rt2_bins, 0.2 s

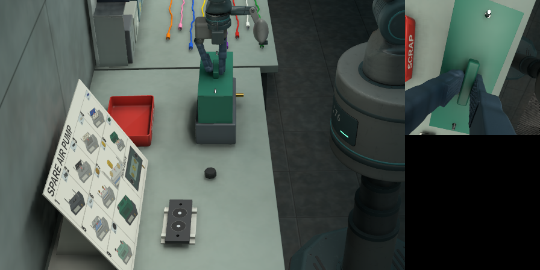R 473 -155 178, -1 0 -100, -94 34 1, 15. Camera 965 1348 1146, -22 -77 -60, -95 30 -2

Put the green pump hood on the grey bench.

0 128 128 148 128 128 128 255
